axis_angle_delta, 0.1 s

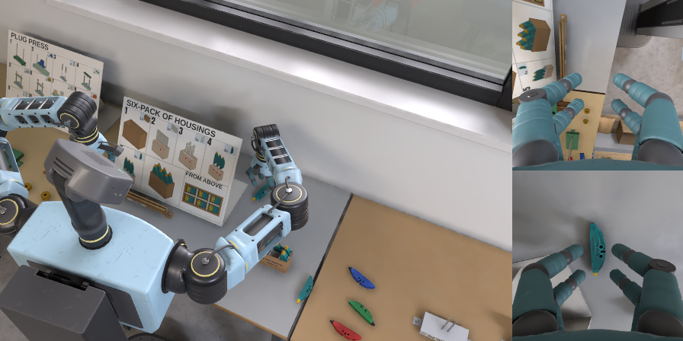R 585 -216 53, -1 0 -100, -36 -93 0, 32, tips 18 -24 131, 19 24 131, -19 24 131, -19 -24 131. L 282 149 311, 0 0 -100, -100 0 0, 36, tips 19 26 131, 19 -26 131, -19 -26 131, -19 26 131. Base. Camera -364 -469 1290, 62 18 -77, 31 -95 2

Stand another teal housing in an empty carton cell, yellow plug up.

right position: 0.0 0.0 -0.6; gripper: 3.2; index: 0.0 0.0 0.0; middle: 0.0 0.0 0.0; ring: 0.0 0.0 0.0
left position: 0.0 0.0 0.0; rotation: -0.89 -0.29 0.35 0.1; gripper: 3.6; thumb: 0.0 0.0 0.0; index: 0.0 0.0 0.0; middle: 0.0 -0.1 0.0; ring: 0.0 0.0 0.0
base: 0.0 0.0 0.0
